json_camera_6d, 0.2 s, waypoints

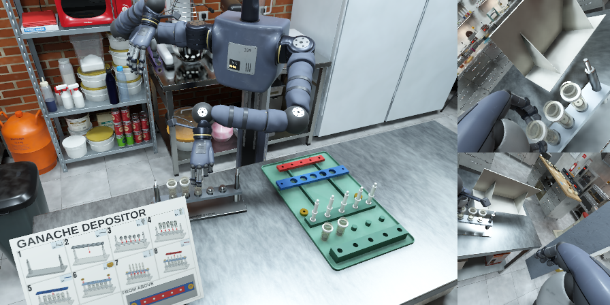R -299 -324 1262, -2 80 60, -40 55 -74, 96, tips 15 -12 123, 21 106 124, 4 106 125, -13 107 122, -28 104 102. L -104 90 1151, -1 81 59, 1 -59 81, 29, tips 15 -24 125, 24 -68 126, 7 -68 125, -10 -43 56, -22 -41 51. Base. Camera 914, 2 -80 -60
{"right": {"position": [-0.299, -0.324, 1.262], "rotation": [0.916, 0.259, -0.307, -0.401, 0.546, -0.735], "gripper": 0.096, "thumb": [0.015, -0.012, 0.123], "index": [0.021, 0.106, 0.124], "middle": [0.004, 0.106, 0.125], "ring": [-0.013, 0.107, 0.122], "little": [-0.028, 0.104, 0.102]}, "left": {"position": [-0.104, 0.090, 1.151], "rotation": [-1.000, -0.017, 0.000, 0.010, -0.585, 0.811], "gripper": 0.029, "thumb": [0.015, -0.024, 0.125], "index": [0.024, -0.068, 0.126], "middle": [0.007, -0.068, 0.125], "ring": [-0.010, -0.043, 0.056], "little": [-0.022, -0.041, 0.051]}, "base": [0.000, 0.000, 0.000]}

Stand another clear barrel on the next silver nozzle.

{"right": {"position": [-0.299, -0.324, 1.262], "rotation": [0.916, 0.259, -0.307, -0.401, 0.546, -0.735], "gripper": 0.096, "thumb": [0.015, -0.012, 0.123], "index": [0.021, 0.106, 0.124], "middle": [0.004, 0.106, 0.125], "ring": [-0.013, 0.107, 0.122], "little": [-0.028, 0.104, 0.102]}, "left": {"position": [-0.104, 0.090, 1.151], "rotation": [-1.000, -0.017, 0.000, 0.010, -0.585, 0.811], "gripper": 0.033, "thumb": [0.015, -0.022, 0.125], "index": [0.024, -0.071, 0.126], "middle": [0.007, -0.071, 0.125], "ring": [-0.010, -0.043, 0.055], "little": [-0.021, -0.041, 0.051]}, "base": [0.000, 0.000, 0.000]}
